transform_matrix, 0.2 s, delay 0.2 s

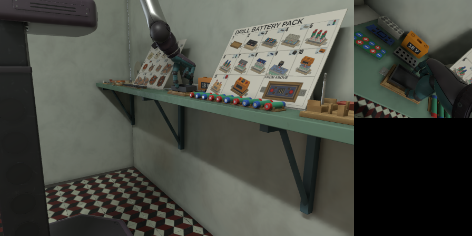R 517 18 842, 2 0 -100, 100 0 2, 32, tips 15 14 124, 15 77 125, 6 45 63, -10 42 56, -22 42 51. Base. Camera -60 -867 907, 51 84 -19, 85 -52 0
matrix: 0.005 1.000 0.022 0.517 1.000 -0.005 0.002 0.018 0.003 0.022 -1.000 0.842; gripper: 0.032; thumb: 0.015 0.014 0.124; index: 0.015 0.077 0.125; middle: 0.006 0.045 0.063; ring: -0.010 0.042 0.056; little: -0.022 0.042 0.051
base: 0.000 0.000 0.000

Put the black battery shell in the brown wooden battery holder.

matrix: 0.005 0.999 -0.034 0.517 1.000 -0.004 0.005 0.018 0.005 -0.034 -0.999 0.837; gripper: 0.017; thumb: 0.016 0.033 0.121; index: 0.017 0.059 0.122
